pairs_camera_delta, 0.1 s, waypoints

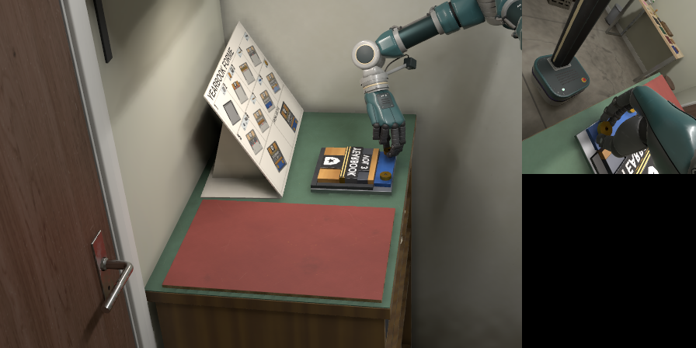R 304 -60 2050, 2 86 50, 33 47 -82, 18, tips 16 29 125, 24 61 125, 7 62 127, -10 43 56, -22 41 50. Base. Camera 1096, -9 -85 -52

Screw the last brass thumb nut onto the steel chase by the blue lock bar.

position x=+0 y=-1 z=-1 grip=-15 thumb thumb_x=+1 thumb_y=+13 thumb_z=-3 index index_x=-1 index_y=-5 index_z=-1 middle middle_x=+0 middle_y=-7 middle_z=-3 ring ring_x=+0 ring_y=+0 ring_z=+0 little little_x=+0 little_y=+0 little_z=+0 | base forward=+1 left=+0 turn_left=+0.0
